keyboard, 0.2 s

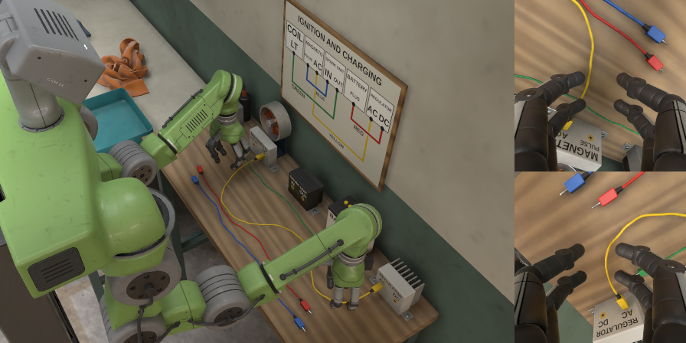R 194 1112 684, -4 100 -1, -3 1 100, 34, tips 19 -25 147, 18 25 146, -18 25 146, -18 -26 147. L -80 1112 1130, 0 100 -1, -88 0 47, 34, tips 18 25 147, 18 -25 146, -18 -26 147, -18 25 147. Base. Camera 1189, 0 72 70, 100 0 0

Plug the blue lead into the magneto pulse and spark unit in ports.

R> a17 s3 e8 L> a14 s6 q8
